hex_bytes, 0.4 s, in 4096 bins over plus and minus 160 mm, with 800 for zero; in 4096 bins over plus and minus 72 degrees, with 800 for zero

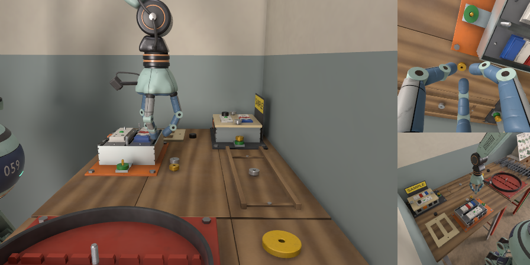R -97 171 692, -1 100 0, 25 0 97, 22, tips 0 -21 145, 16 9 144, -16 9 144. Base. Camera 271, 0 24 97, 100 0 0

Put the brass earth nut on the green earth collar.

68B87FA708057FB902C25800800800800800800800800800800800800
